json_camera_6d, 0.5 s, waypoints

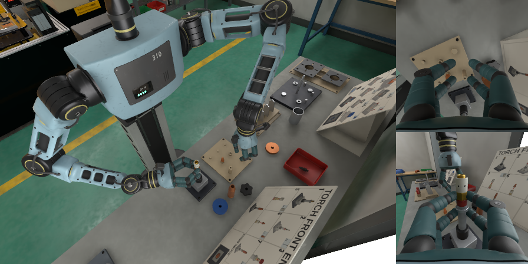R -7 132 710, 98 -21 8, 21 78 -60, 10, tips 18 -14 131, 19 13 130, -19 13 131, -19 -13 131. L 174 78 773, 11 63 77, 36 70 -62, 22, tips 19 19 131, 19 -19 131, -19 -19 131, -19 19 131. Base. Camera 782, -6 -60 -79
{"right": {"position": [-0.007, 0.132, 0.710], "rotation": [-0.063, -0.597, -0.800, 0.212, 0.775, -0.595], "gripper": 0.010, "thumb": [0.018, -0.014, 0.131], "index": [0.019, 0.013, 0.130], "middle": [-0.019, 0.013, 0.131], "ring": [-0.019, -0.013, 0.131]}, "left": {"position": [0.174, 0.078, 0.773], "rotation": [0.927, -0.343, 0.152, 0.360, 0.698, -0.619], "gripper": 0.022, "thumb": [0.019, 0.019, 0.131], "index": [0.019, -0.019, 0.131], "middle": [-0.019, -0.019, 0.131], "ring": [-0.019, 0.019, 0.131]}, "base": [0.000, 0.000, 0.000]}

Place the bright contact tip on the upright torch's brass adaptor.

{"right": {"position": [-0.008, 0.132, 0.710], "rotation": [-0.059, -0.602, -0.796, 0.212, 0.772, -0.600], "gripper": 0.000, "thumb": [0.019, 0.009, 0.120], "index": [0.019, -0.027, 0.099], "middle": [-0.019, -0.027, 0.100], "ring": [-0.019, 0.029, 0.094]}, "left": {"position": [0.080, 0.092, 0.812], "rotation": [0.972, -0.217, 0.088, 0.225, 0.767, -0.601], "gripper": 0.022, "thumb": [0.019, 0.019, 0.131], "index": [0.019, -0.019, 0.131], "middle": [-0.019, -0.019, 0.131], "ring": [-0.019, 0.019, 0.131]}, "base": [0.000, 0.000, 0.000]}
